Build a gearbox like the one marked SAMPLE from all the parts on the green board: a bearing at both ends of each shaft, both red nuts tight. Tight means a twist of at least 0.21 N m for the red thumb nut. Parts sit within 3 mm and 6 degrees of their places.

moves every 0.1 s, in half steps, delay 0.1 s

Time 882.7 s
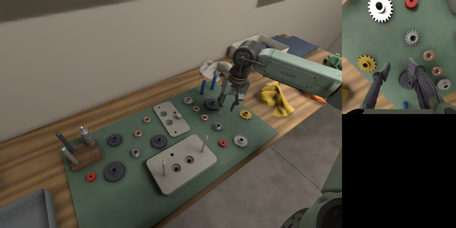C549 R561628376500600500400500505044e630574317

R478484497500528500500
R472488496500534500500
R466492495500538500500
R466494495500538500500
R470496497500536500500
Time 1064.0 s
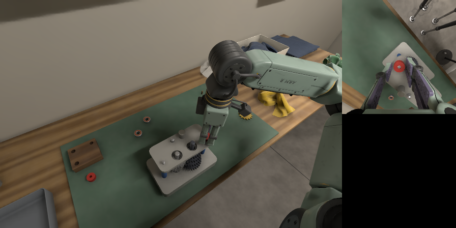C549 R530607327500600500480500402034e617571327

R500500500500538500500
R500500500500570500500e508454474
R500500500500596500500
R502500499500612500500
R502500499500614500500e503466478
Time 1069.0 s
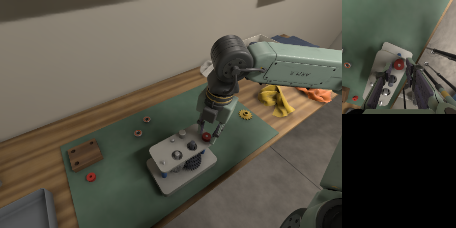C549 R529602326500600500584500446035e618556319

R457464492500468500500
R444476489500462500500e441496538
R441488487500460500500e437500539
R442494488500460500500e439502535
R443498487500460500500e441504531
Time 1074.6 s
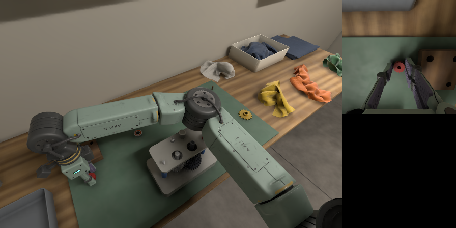C549 R435637306500600500447500585027e521584331

hold
hold
hold
R500498500
R503488500500496500500
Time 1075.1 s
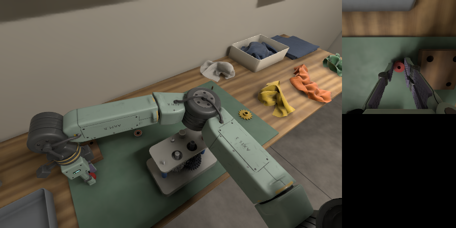C549 R435637306500600500447500585026e521584331

R510474500500494500500
R529456499500486500500
R549440499500476500500
R567434500500468500500
R577436500499464498500e563464521
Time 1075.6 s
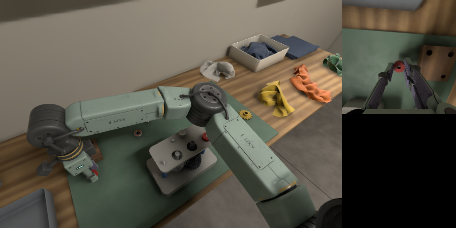C549 R442626306500600500436499577026e529578335

R576442499499464498500e566454516
R575446497499464498500e564460513
R578450497499462498500
R576454499499462498500
R574456500500464497500e562482509
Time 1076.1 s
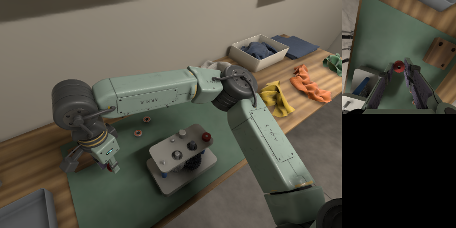C549 R462612306499600500415499552026e546570339

R579454499500462497500e571464502
R585454497499462498500e574468500
R588458498499464498500
R589464499499464498500e571498502
R586472499499466498500e580482493
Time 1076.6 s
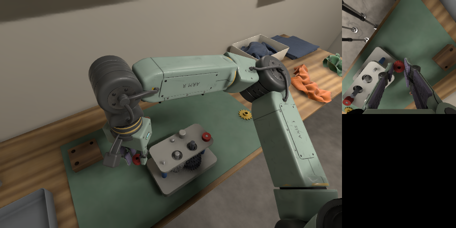C549 R483601306499600500402499522026e566565340

R572488499500474497500e571486492
R552506499500482497500e548502497
R524520499
R507522500
R500514500499500498500
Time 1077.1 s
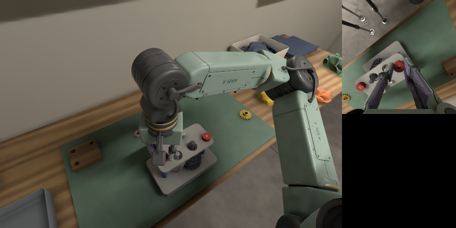C549 R497600306500600501400500505026e577565339

hold
R500500500
hold
R500500500
R500502500
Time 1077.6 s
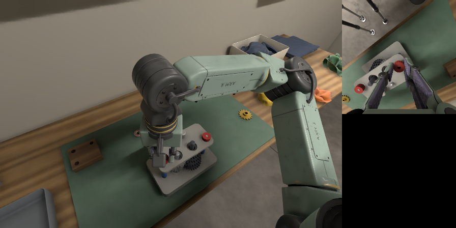C549 R497602305500600500400500505026e577566340

R499506498
R499508498
R499510498
R500508500
R500508500
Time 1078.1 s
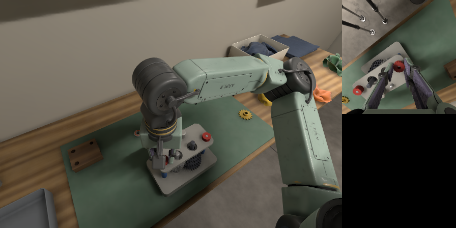C549 R497604305500600500400500505026e576567340

R500508500
R500508500
R500506500
hold
hold
R501502502500516500500
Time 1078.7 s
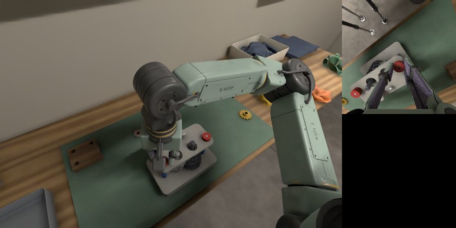C549 R497605305500600500400500505026e577567340

R500502503500536500500
R500502503500568500500
R500502503500594500500
R501502502500610500500e517460480
R501502502500610500500e512474486
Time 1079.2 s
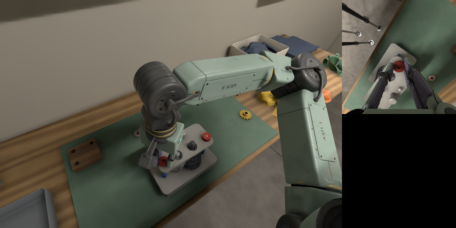C549 R497605305500600500417500555026e580559337

R501502502500610500500e504492495
R501502502502614499500e500502503
R501502502502614499500e502496499
R501502502500612500500e502498499
R501502502500612500500e500506503
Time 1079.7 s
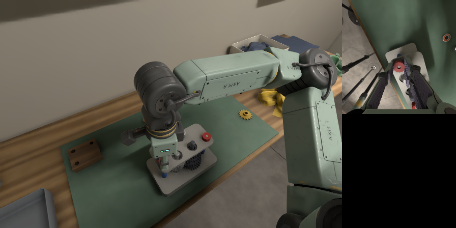C549 R497605305500600500501500600026e581558336

R503502500500612500500e502500499
R503502500500612500500e502500499
R503502500499610498500e498504501
R502500499499610498500e499496498
R502500499500610500500e500498500
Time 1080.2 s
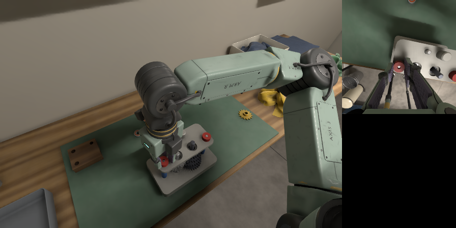C549 R497605306500600500584500554026e581558336

R502500499500612500500e497504502
R502500499499610498500e499498498
R502500499500612500500e500500500
R500500500500608500500e504486492
R500500500500592500500
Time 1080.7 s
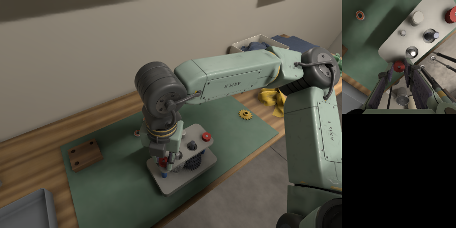C549 R497605306500600500591500459026e581557336

R500500500500568500514
R499502498500524500508
R500502500500480500500
R500502500500432500500e488542524
R500500500500400500500
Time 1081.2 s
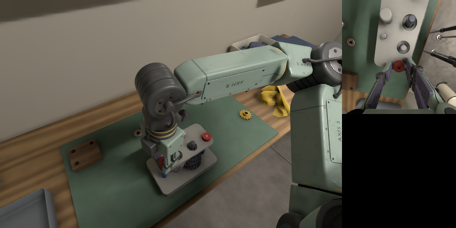C549 R497606306500600500578500438034e581556335

R500500500500386500500
R500500500500386500500
R500500500500386500500e482532513
R500500500500386500500e495508504
R500500500500382500500e497498500
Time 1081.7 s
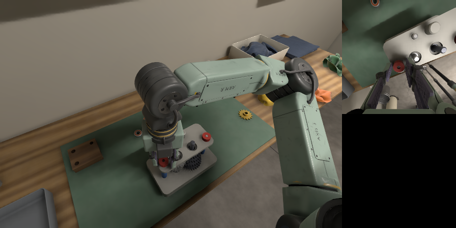C549 R497606306500600500595500533034e578567340

R500502500500382500500e499498498
R500502500500384500500e499498498
R500500500500384500500e500500500
R500498500500384500500e500498500
R500500500500386500500e500500500
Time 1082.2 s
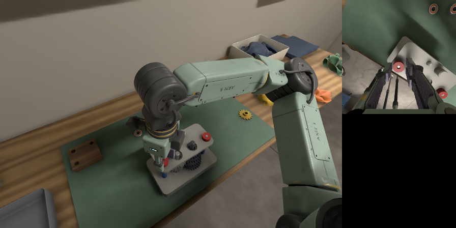C549 R497606306500600500518500598034e577567340

R500500500500384500500e497506502
R500500500500382500500e498504501
R500500500500384500500e502496499
R500500500500384500500e501502502
R500500500500384500500e500500500
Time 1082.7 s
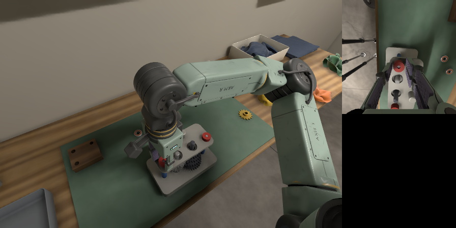C549 R497606306500600500425500566034e577567340

R500500500500382500500e503494498
R500500500500384500500e500500500
R500500500500382500500e500500500
R500502500500384500500e502496499
R500500500500386500500e498502501
